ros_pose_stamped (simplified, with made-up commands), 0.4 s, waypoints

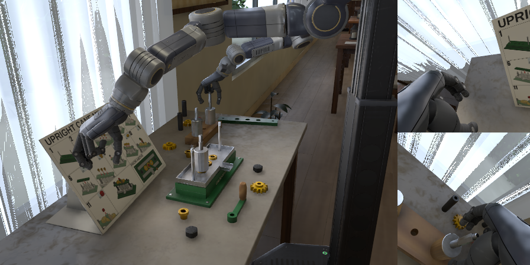R 449 -357 136, 0 0 -100, 98 -17 0, 61, tips 15 8 125, 24 85 125, 6 85 125, -10 40 66, -21 39 59. L 589 485 253, 0 0 -100, -91 -42 0, 45, tips 15 -17 125, 24 -76 126, 6 -76 125, -10 -41 66, -21 -39 59. Base. Camera 241 1200 622, 15 -91 -37, -99 -15 -3
right_pose: {position: {x: 0.4488, y: -0.3566, z: 0.1363}, orientation: {x: 0.766, y: 0.643, z: 0.000, w: 0.002}}
right_gripper: {position: 0.0615}
right_thumb: {thumb_x: 0.0153, thumb_y: 0.0084, thumb_z: 0.1245}
right_index: {index_x: 0.0241, index_y: 0.0849, index_z: 0.1253}
right_middle: {middle_x: 0.0063, middle_y: 0.0849, middle_z: 0.1254}
right_ring: {ring_x: -0.0098, ring_y: 0.0402, ring_z: 0.0660}
right_little: {little_x: -0.0210, little_y: 0.0394, little_z: 0.0593}
left_pose: {position: {x: 0.5890, y: 0.4846, z: 0.2527}, orientation: {x: -0.842, y: 0.540, z: -0.001, w: 0.000}}
left_gripper: {position: 0.0446}
left_thumb: {thumb_x: 0.0154, thumb_y: -0.0166, thumb_z: 0.1246}
left_index: {index_x: 0.0237, index_y: -0.0759, index_z: 0.1257}
left_middle: {middle_x: 0.0064, middle_y: -0.0764, middle_z: 0.1251}
left_ring: {ring_x: -0.0097, ring_y: -0.0406, ring_z: 0.0656}
left_little: {little_x: -0.0214, little_y: -0.0392, little_z: 0.0595}
base: {forward: 0.0000, left: 0.0000, turn_left: 0.000}

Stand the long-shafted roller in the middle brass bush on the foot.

right_pose: {position: {x: 0.4489, y: -0.3556, z: 0.1191}, orientation: {x: 0.766, y: 0.643, z: 0.000, w: 0.001}}
right_gripper: {position: 0.0617}
right_thumb: {thumb_x: 0.0154, thumb_y: 0.0083, thumb_z: 0.1245}
right_index: {index_x: 0.0241, index_y: 0.0851, index_z: 0.1253}
right_middle: {middle_x: 0.0063, middle_y: 0.0851, middle_z: 0.1255}
right_ring: {ring_x: -0.0099, ring_y: 0.0401, ring_z: 0.0660}
right_little: {little_x: -0.0207, little_y: 0.0394, little_z: 0.0594}
left_gripper: {position: 0.0447}
left_thumb: {thumb_x: 0.0153, thumb_y: -0.0169, thumb_z: 0.1245}
left_index: {index_x: 0.0236, index_y: -0.0759, index_z: 0.1253}
left_middle: {middle_x: 0.0063, middle_y: -0.0768, middle_z: 0.1250}
left_ring: {ring_x: -0.0098, ring_y: -0.0403, ring_z: 0.0657}
left_little: {little_x: -0.0213, little_y: -0.0392, little_z: 0.0590}
base: {forward: -0.0001, left: 0.0001, turn_left: 0.000}
